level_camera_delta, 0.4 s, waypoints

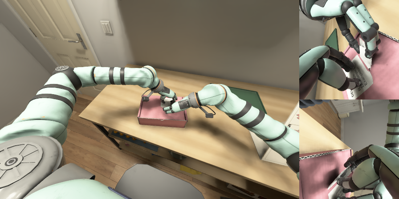R 80 409 282, -34 82 46, -91 -16 -39, 25, tips 13 20 104, 18 58 105, 3 58 106. L 78 419 337, 6 99 14, -99 4 12, 26, tips 12 -20 105, 18 -59 106, 4 -58 105. Base. Head 21 42. Camera 512, -3 76 65, 100 5 0

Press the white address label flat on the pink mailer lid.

R500501500500500500501t500500500i500500500m500500499 L500506499500499500499t500500500i500500500m500500500 B500500500
